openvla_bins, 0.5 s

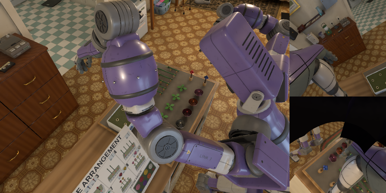R 375 -231 1043, 0 54 84, -31 80 -51, 72, tips 15 -12 123, 16 105 124, 6 43 74, -10 40 66. L -127 -77 569, 7 62 78, 88 33 -33, 96, tips 15 12 123, 21 -106 124, 4 -106 125, -13 -107 122. Base. Camera 909, -7 -62 -78

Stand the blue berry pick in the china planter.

116 166 125 112 53 76 192 128 128 128 128 128 128 128 128 128 128 128 128 128 128 128 128 128 128 255 128 128 128 128 128 128 128 128 128 128 128 128 128 128 128
